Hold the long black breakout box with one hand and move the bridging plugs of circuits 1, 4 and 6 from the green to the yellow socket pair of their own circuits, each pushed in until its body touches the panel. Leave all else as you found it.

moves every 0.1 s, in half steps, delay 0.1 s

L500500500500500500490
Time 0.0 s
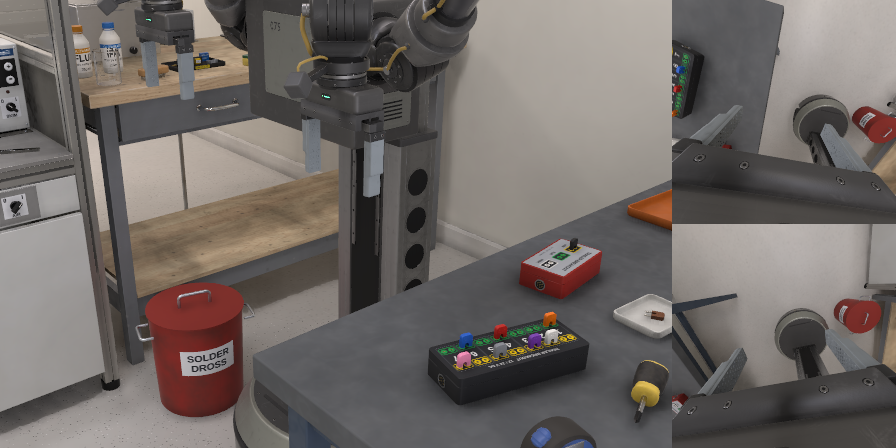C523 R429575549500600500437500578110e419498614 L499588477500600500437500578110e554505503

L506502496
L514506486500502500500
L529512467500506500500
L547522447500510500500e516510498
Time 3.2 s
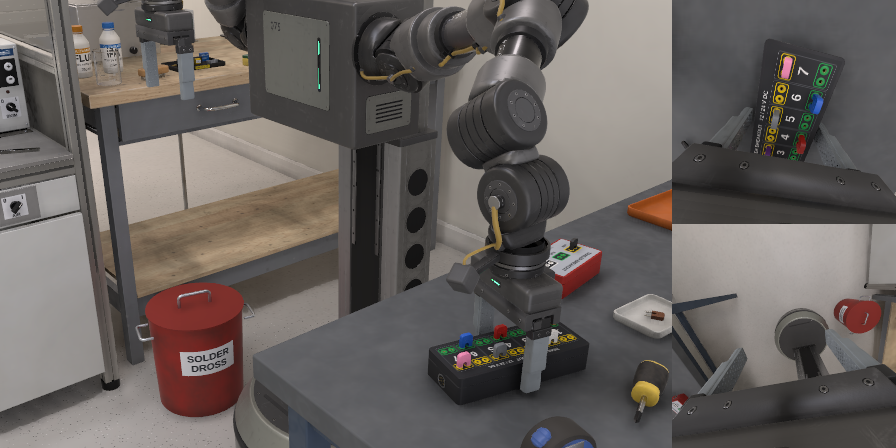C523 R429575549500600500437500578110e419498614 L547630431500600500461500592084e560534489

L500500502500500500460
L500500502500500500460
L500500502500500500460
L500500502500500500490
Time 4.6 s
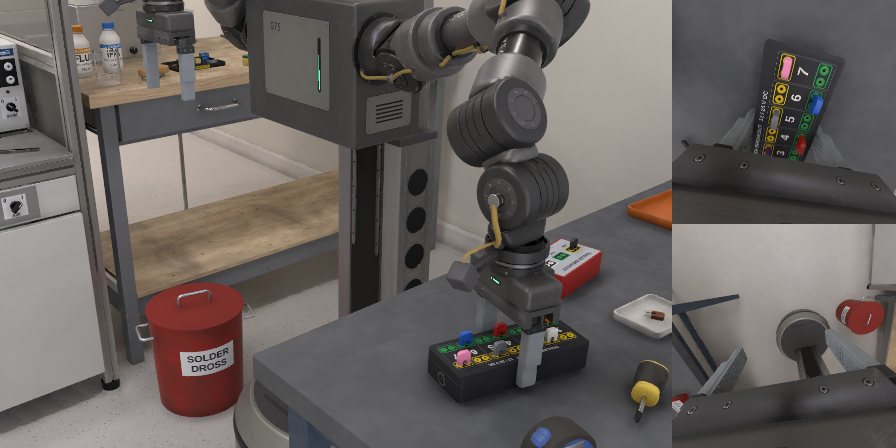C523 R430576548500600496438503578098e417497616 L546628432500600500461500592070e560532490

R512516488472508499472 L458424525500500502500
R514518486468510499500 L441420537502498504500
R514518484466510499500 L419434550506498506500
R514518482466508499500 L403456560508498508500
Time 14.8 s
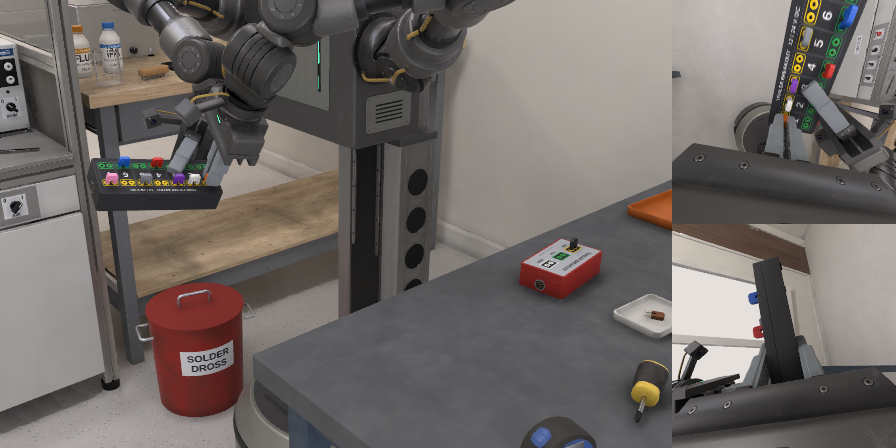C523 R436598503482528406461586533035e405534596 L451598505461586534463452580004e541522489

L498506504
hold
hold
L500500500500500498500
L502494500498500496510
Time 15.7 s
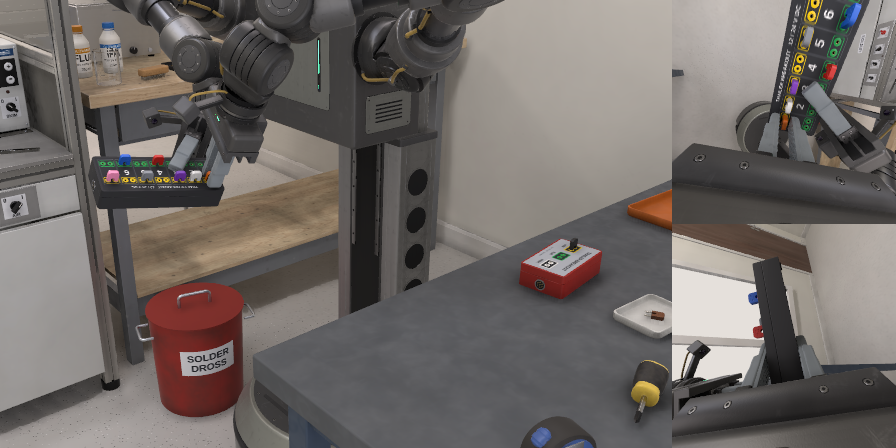C523 R437597503482527405463587532035e405534596 L451597505463587533462453580014e540521490

L504492498
L506482494
L498466488500502498500
L486456484
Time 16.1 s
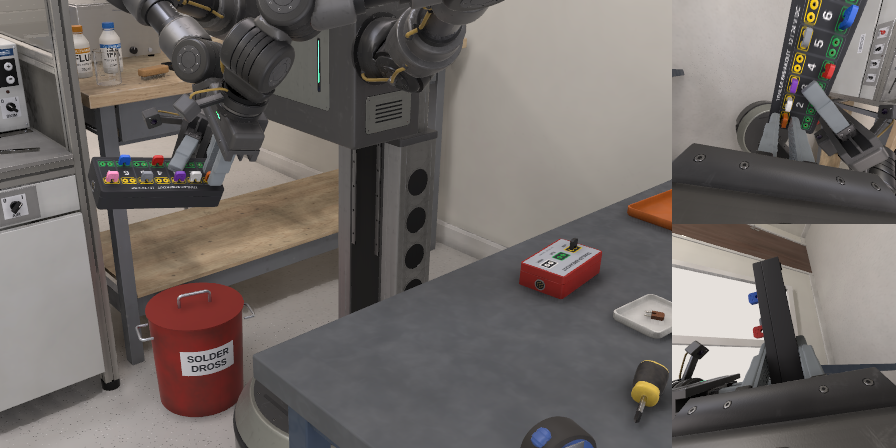C523 R437597503482527405463587532035e405534596 L452596504463587533462453580014e541520490

L462460487
L442470491
L430476493
L432480495
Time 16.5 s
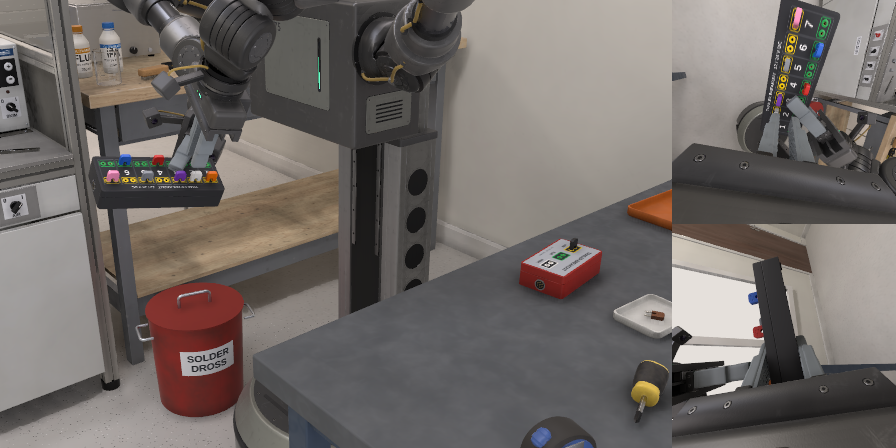C523 R437597503482527405463587532035e405534596 L443587501464587533463454580014e530514493

L448502501
L462520509
L480524510
R500498500 L492516508
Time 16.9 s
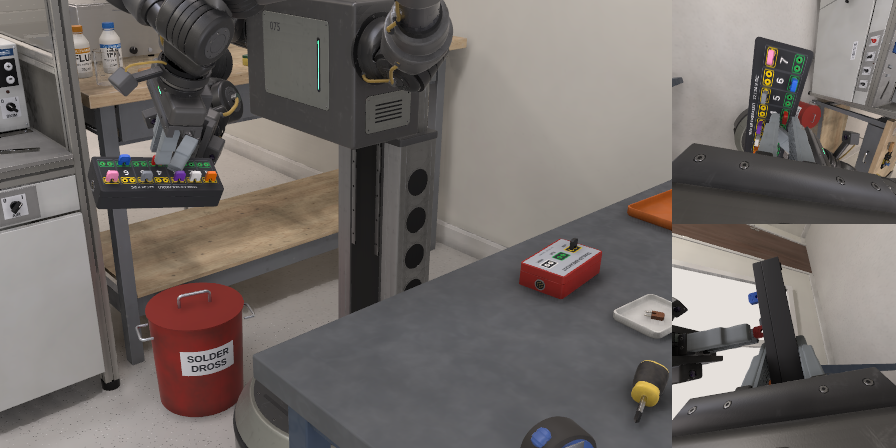C523 R437597503482527405463587532035e405534596 L432588501464587533463454580014e521515493

L498506504
hold
hold
L500500500500500500486
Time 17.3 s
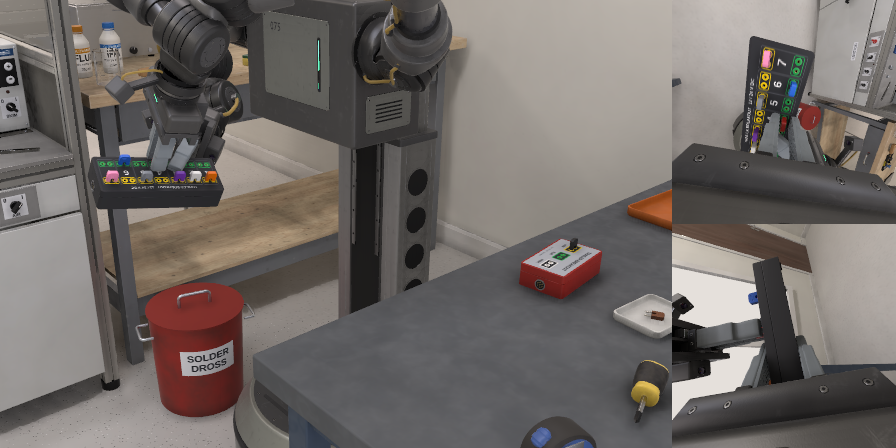C523 R437597503482527405463587532035e405533596 L432590502464587533463454580014e521515493

hold
hold
hold
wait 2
L502494500
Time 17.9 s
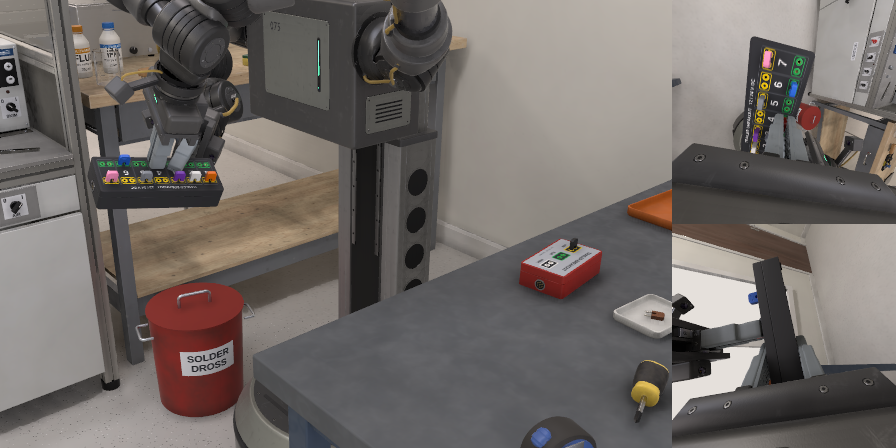C523 R436597503482527405463587532035e405533596 L432590502464587533463454580004e521515493

L506488498498498502500
L508484496
L508482496500500500500
L506480494
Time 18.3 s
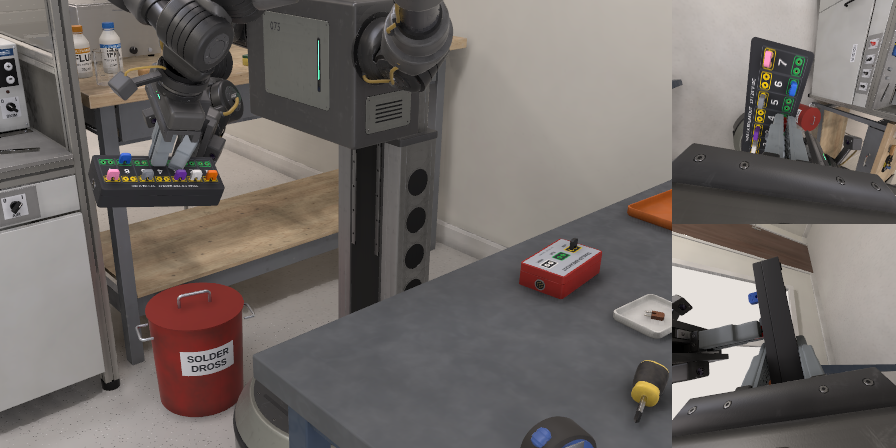C523 R437597503482527405462587532035e405533596 L433588501463587533462454580004e523514493

L504484496
L504492498
hold
hold
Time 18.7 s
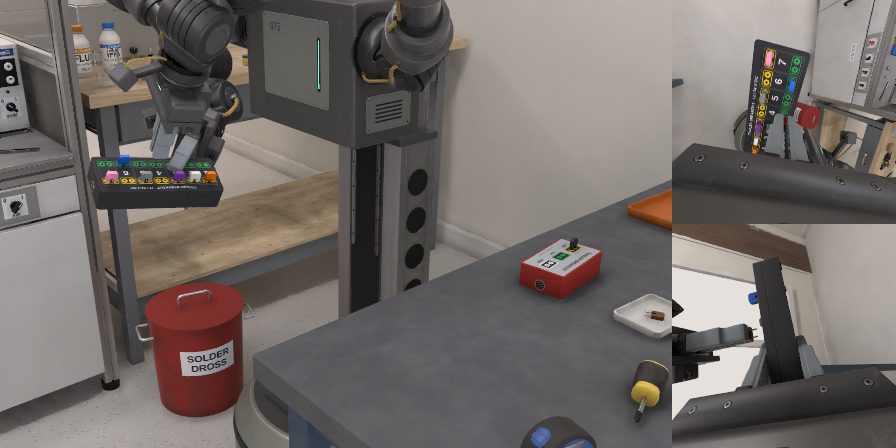C523 R437597503482527405463587532035e405534596 L434586501463587533462454580004e524513494

hold
L504506492500500498500
L508514482
L512520474
L511520472
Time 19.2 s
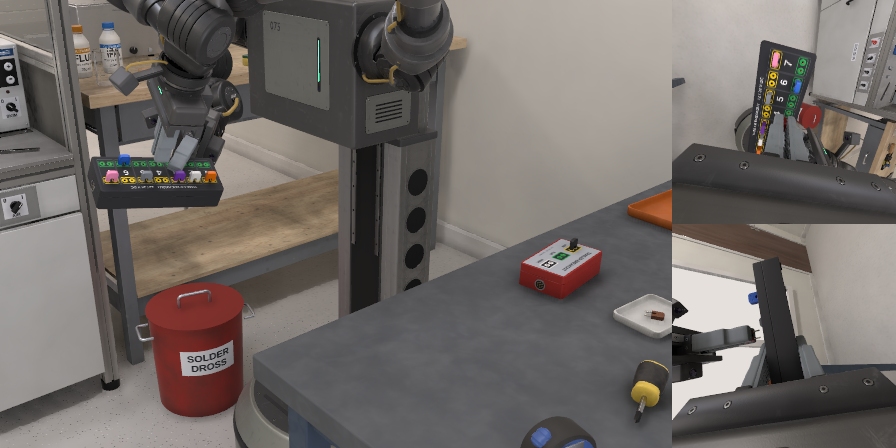C523 R436597503482527405463587532035e405533596 L435588498464587533462454580004e524515493

L508516480
L504510492
L500508500
L498506504
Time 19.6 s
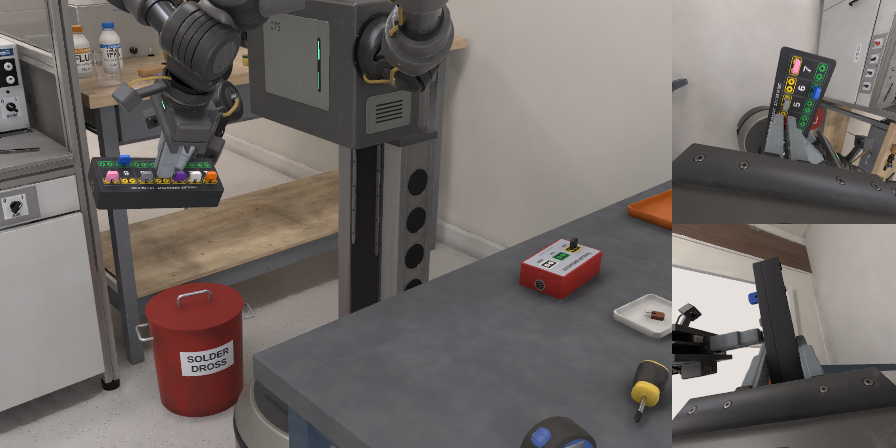C523 R437597503482527405463587532035e405533596 L436591494464587533462454580004e524516492

L496506504
L496508504502502500500
L496510504
L494512506502502500500
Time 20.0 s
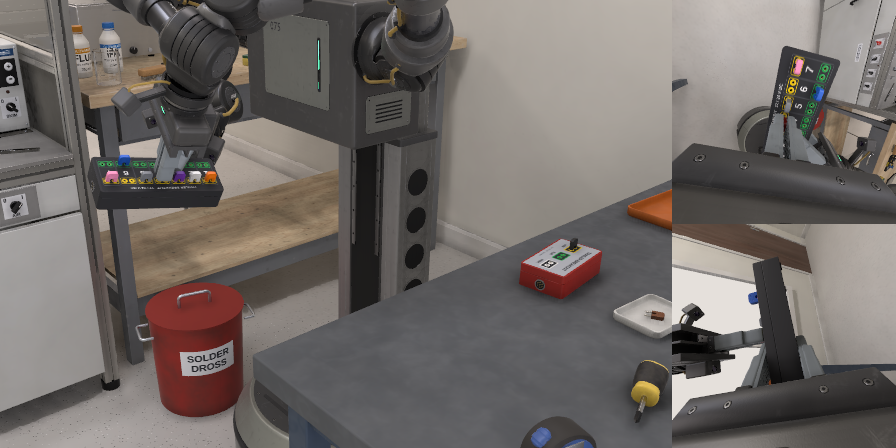C523 R436597503482527406463587532035e405534596 L436592495464587534463454580004e523517492

L494512506502502498500
L494514508504502498500
L494514508
L496512506
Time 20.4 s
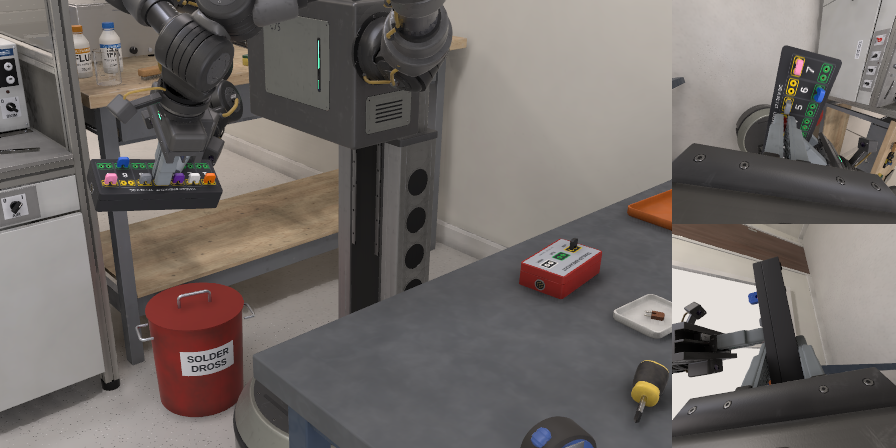C523 R436598504481529406463587534035e405534596 L435594495465587536463452580004e521518491

L498510506
hold
hold
hold
L502500502498498500500
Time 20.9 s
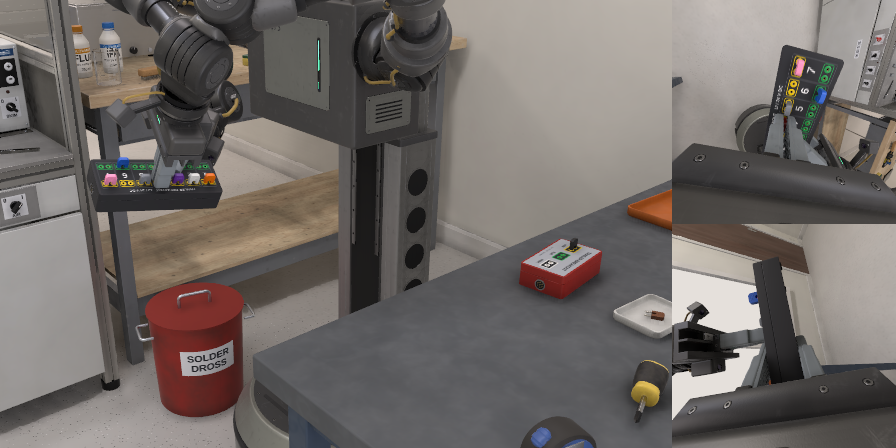C523 R436598503481529406463587534035e405534596 L434595496465587536463452580004e521518491

L504494500494498500510
hold
hold
hold
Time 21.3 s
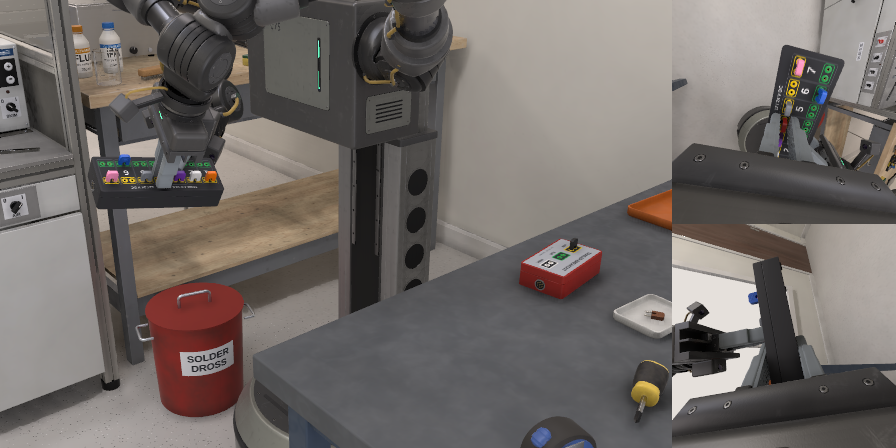C523 R437597503482527405463587532035e405534596 L435594496465588533462454581014e522517492

L500498500
L504490498500498502500
L506478496
L498464492
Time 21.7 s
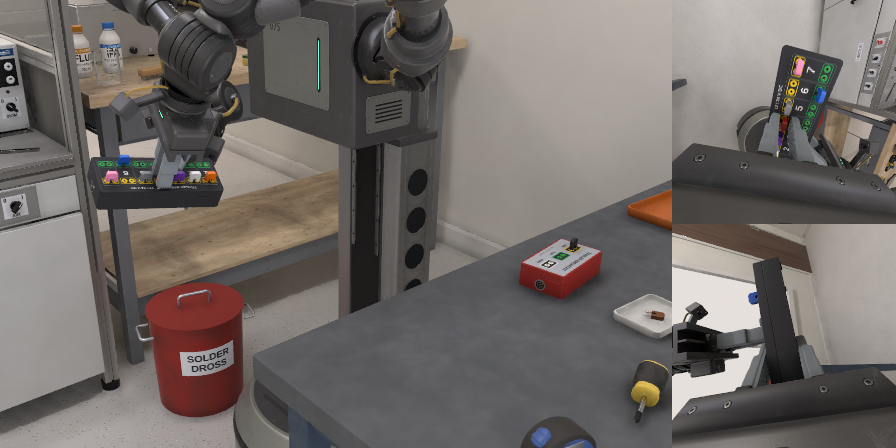C523 R437597503482527405463587532035e405533596 L435592495464587533462454580014e523517492

L484454490
L458456497498500500500
L440468505
L444496511
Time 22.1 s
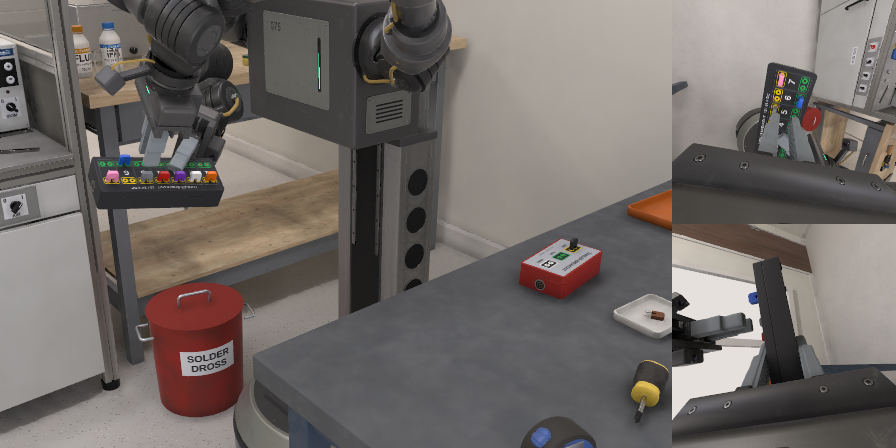C523 R437597503482527405463587532035e405533596 L428584494464587532462454581014e516513495

L460518515
L478524512
L490516508
L498508504500500502500
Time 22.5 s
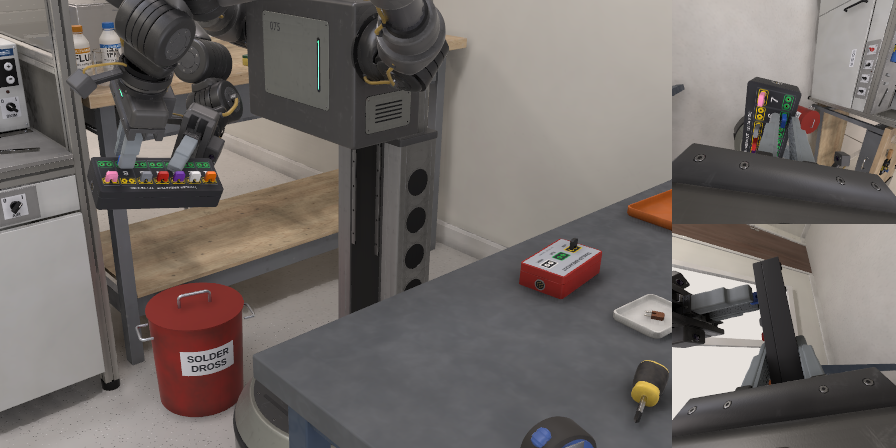C523 R437597503482527405463587532035e405533596 L422588496464587532462455581014e511515495

hold
hold
L500498500500500500486
hold
hold
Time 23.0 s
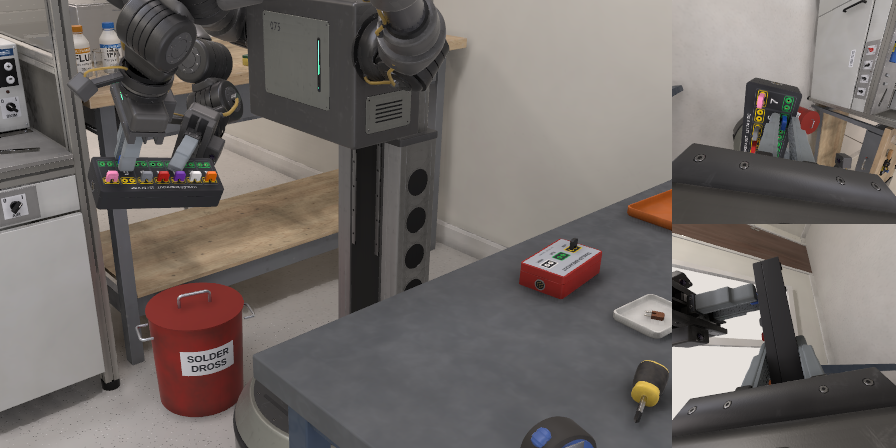C523 R437597503482527405463587532035e405533596 L422588496463587532462454581009e511515495

hold
hold
hold
L502494500500498502500
L506490498498498502500
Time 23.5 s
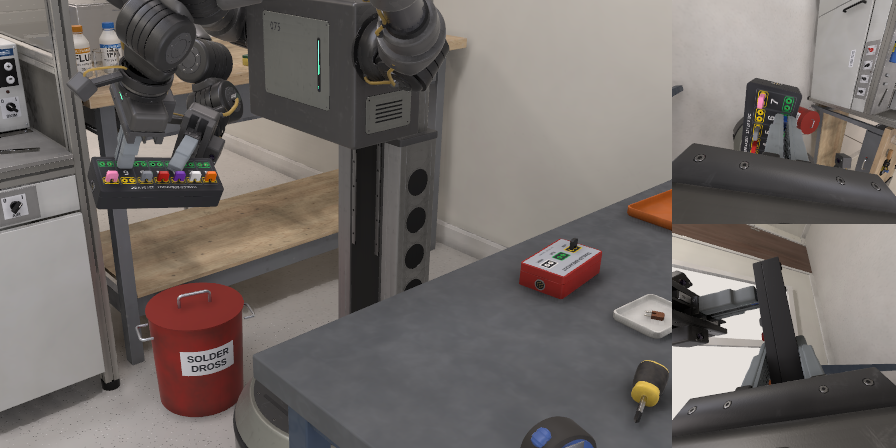C523 R437597503482527405463587531035e405533596 L422587496463587532462454580004e512515495

L508484496
L508482494
L506482494
L504484494502502498500
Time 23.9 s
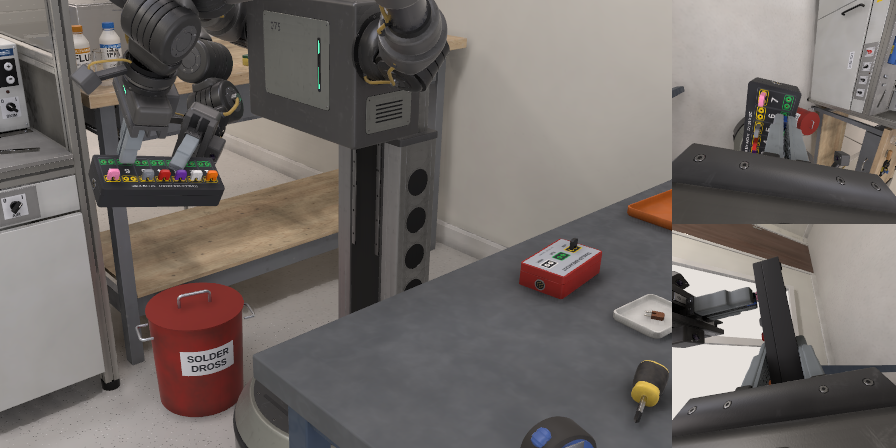C523 R437597503483527405462587531035e405533596 L423585495462587531462454581004e513514495

L502492498
hold
L500498502
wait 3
L506506490
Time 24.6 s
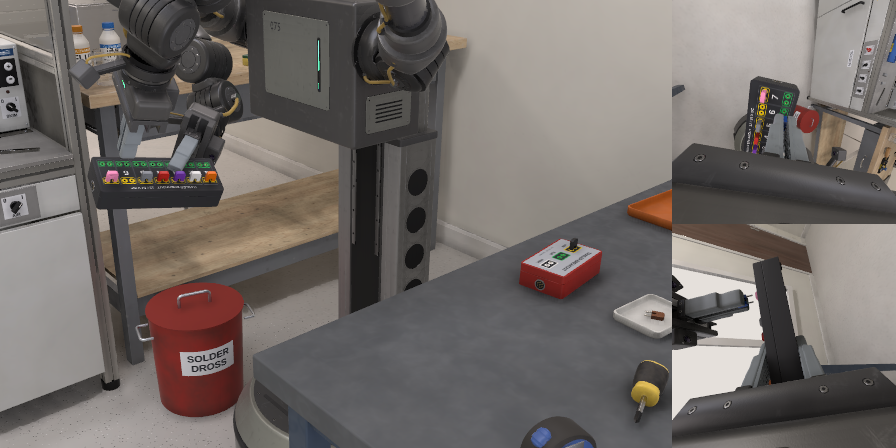C523 R437597503482527405463587532035e405533596 L424584495463587533462454581004e513513496

L510514480
L513520472500498498500
L514520474
L508516482
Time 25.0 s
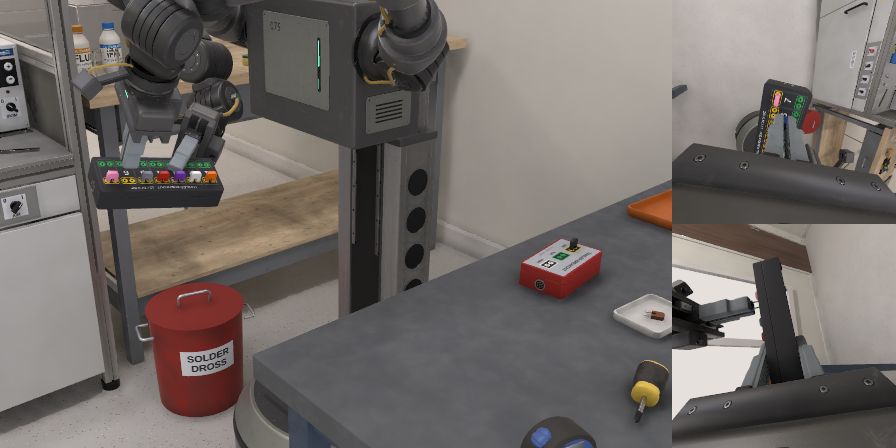C523 R437597503482527405463587532035e405533596 L426587490464587532461454580004e513515495

L502510492
L500508498
L498506502
L498506504
